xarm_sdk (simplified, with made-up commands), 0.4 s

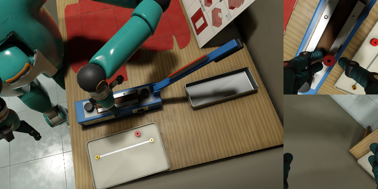R 392 -91 285, 20 -43 -88, -27 84 -48, 126, tips 0 -75 146, 12 74 147, -12 74 147. L 375 184 105, 1 0 -100, 100 8 1, 26, tips 0 22 146, 12 -21 147, -12 -21 147. Base. Camera 643 172 829, -30 17 -94, 58 81 -5
right.set_servo_cartesian([391.5, -90.7, 284.6, -151.5, 3.0, -160.3])
right.set_gripper_position(850)
right.move_thumb(0.0, -74.9, 145.6)
right.move_index(11.5, 73.6, 146.7)
right.move_middle(-11.5, 73.6, 146.7)
left.set_servo_cartesian([375.2, 183.9, 105.0, 179.3, -0.1, 94.5])
left.set_gripper_position(172)
left.move_thumb(0.0, 21.6, 145.6)
left.move_index(11.5, -21.3, 146.5)
left.move_middle(-11.5, -20.8, 147.0)
base.move(0.0, 0.0, 0.0)

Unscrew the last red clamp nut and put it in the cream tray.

right.set_servo_cartesian([391.4, -90.7, 284.8, -151.5, 3.0, -160.3])
left.set_servo_cartesian([374.2, 181.8, 105.1, 179.3, -0.5, 42.8])
left.set_gripper_position(169)
left.move_thumb(0.0, 21.7, 145.6)
left.move_index(11.5, -20.9, 146.5)
left.move_middle(-11.5, -20.6, 147.0)
base.move(-0.1, 0.0, 0.0)
